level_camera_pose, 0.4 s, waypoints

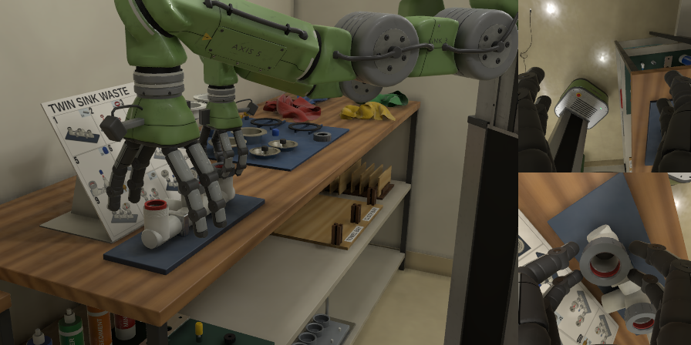R -79 392 1264, 0 100 0, 58 0 -81, 54, tips 19 -35 146, 18 35 146, -18 35 146, -18 -35 146. L -119 280 716, 0 100 0, -82 0 57, 126, tips 18 74 147, 18 -74 147, -18 -74 147, -18 74 147. Base. Camera 492, 0 31 95, 100 0 0
R480598566500600500558500419054t500500500i500500500m500500500r500500500 L470570429500600500418500557126t500500500i500500500m500500500r500500500 B500500500

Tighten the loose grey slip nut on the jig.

R480598566500600500600500494054
